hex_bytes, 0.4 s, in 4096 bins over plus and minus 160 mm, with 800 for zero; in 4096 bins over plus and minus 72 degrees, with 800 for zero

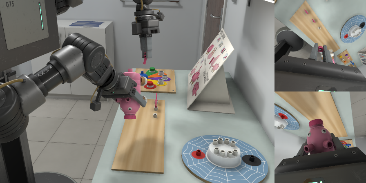R -11 392 802, 52 74 42, -81 28 51, 65. L 36 276 962, 8 98 -20, 51 -21 -83, 17. Camera 1305, 0 40 92, 100 -1 0

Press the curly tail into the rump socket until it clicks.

8008008008008008007FC4509A06E687282035EFFF
